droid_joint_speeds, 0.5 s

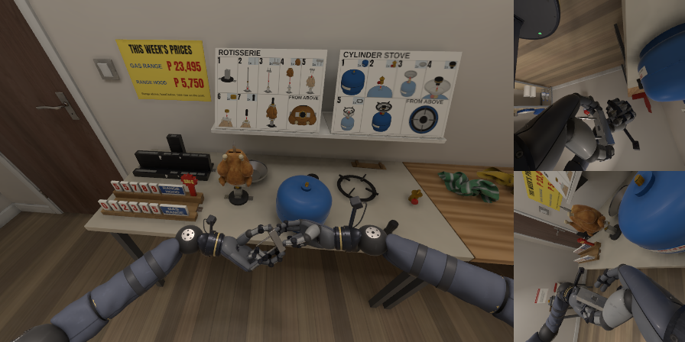R joints 2 64 -33 116 133 -28 28, 400 -131 188, -18 98 4, 85 17 -49, 41, tips 15 19 124, 24 76 125, 6 75 125, -10 40 66, -21 39 59. L joints 33 27 -60 97 118 -52 123, 397 -106 186, -2 -91 42, 42 37 83, 67, tips 15 -7 124, 24 -88 125, 6 -89 125, -10 -43 56, -22 -42 51. Torso joints 710. Base. Head -10 41. Camera 133 -14 670, 74 -13 -65, -17 -98 0

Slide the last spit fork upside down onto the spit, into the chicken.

[0.06, -0.01, -0.08, 0.05, -0.07, 0.07, 0.08, 0.60, 0.001, 0.002, -0.001, 0.000, -0.003, 0.000, 0.000, -0.001, 0.000, 0.001, 0.000, 0.001, -0.001, 0.000, 0.002, 0.00, 0.00, 0.00, 0.01, 0.00, 0.00, 0.01, 0.46, 0.000, 0.000, 0.000, 0.000, 0.000, 0.000, 0.000, 0.000, 0.000, 0.000, 0.000, 0.000, 0.000, 0.000, 0.000, -0.003, 0.000, 0.000, 0.000, 0.00, 0.00]
